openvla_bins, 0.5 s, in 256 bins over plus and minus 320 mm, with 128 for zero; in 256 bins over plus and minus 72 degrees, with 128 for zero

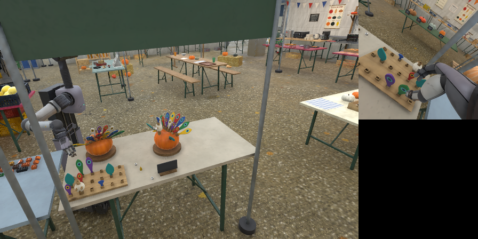R -665 210 1317, 31 76 56, 34 46 -82, 35, tips 12 15 105, 20 63 105, 5 63 105, -9 34 55. Base. Camera 936, -5 -90 -43

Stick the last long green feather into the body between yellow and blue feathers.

131 137 131 123 127 128 111 128 128 128 128 128 128 128 128 128 128 128 128 128 128 128
